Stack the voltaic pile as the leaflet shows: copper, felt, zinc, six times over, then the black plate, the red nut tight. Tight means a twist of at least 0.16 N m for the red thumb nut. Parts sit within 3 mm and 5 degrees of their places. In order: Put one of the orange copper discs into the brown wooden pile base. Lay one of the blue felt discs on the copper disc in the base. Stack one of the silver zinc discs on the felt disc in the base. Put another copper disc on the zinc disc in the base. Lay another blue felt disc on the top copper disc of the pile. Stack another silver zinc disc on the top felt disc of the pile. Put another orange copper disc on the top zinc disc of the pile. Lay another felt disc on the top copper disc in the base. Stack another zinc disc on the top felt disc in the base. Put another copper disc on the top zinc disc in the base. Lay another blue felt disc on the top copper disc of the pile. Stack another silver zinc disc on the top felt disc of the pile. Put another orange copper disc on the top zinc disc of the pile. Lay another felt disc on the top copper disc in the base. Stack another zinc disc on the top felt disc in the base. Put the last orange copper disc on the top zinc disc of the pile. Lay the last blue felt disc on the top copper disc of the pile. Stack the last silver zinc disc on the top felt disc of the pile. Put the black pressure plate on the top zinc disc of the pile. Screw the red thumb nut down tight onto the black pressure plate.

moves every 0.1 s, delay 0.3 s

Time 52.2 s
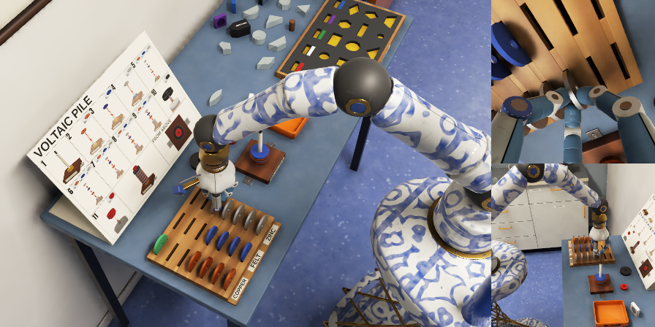C555 R477780416500600500496500600006t500489647i511506647m490505647e541669402

R500499500
R500494500t500511494i481487487
R501488500500500501500
R502479501502499506500
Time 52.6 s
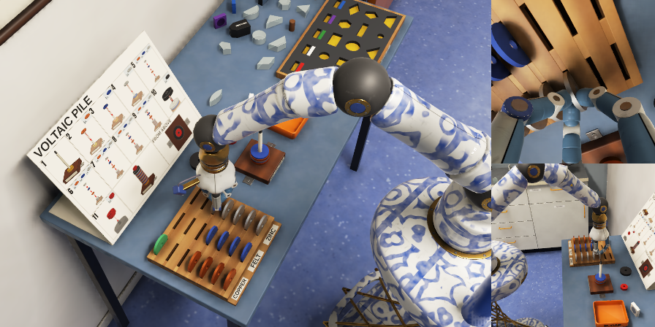C555 R477780416500600500496500600001t500492645i509506647m494502644e541669402

R504472502504498512500
R508470505506496517500
R512471509507495522500
R517475513508494524500
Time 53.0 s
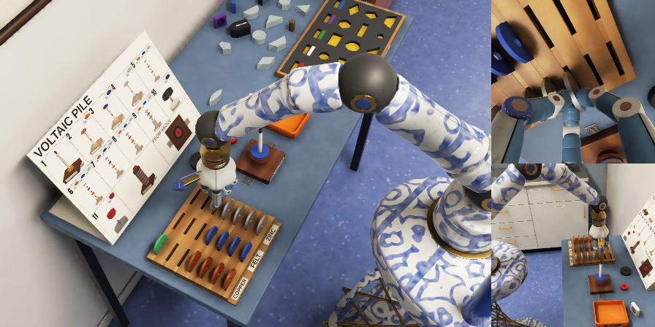C555 R477775416496600501495499600001t500492645i509506647m494501644e544664402

R521479516508494524500i481486486m516496490
R522484519507493523500
R524489522507493523500
R525493524508493524500e528495535
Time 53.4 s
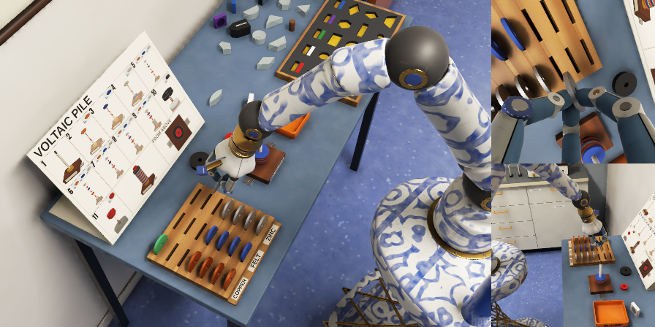C555 R481762420465593509490486599001t500492645i509506647m494501644e561648400

R525495523507492524500t500512493i482487487e519503536
R524497522506491524500e512510540
R524498523505490525500m515494490e507519547
R524499524504490525500
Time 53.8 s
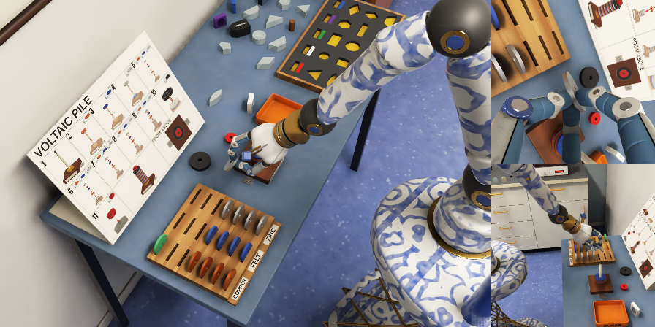C555 R491756430433573514488471595001t500492645i509506646m494501644e576642412

R523500524504490525500
R521502526504490525500
R518505528503491524500
R511508524502493518500
